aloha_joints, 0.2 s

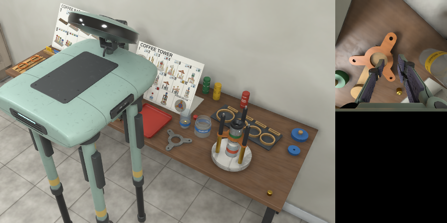R joints -66 91 88 49 -90 -93 163, 740 451 54, 0 -1 -100, 57 -82 0, 34. Torso joints 605. Base. Camera -649 -772 1253, 63 40 -66, 55 -84 2
[-1.146, 1.596, 1.533, 0.847, -1.569, -1.618, 2.837, 0.28, 0.605, 0.000, 0.000, 0.000]

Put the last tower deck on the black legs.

[-1.152, 1.577, 1.536, 0.855, -1.557, -1.604, 2.836, 0.28, 0.605, 0.000, 0.000, 0.000]
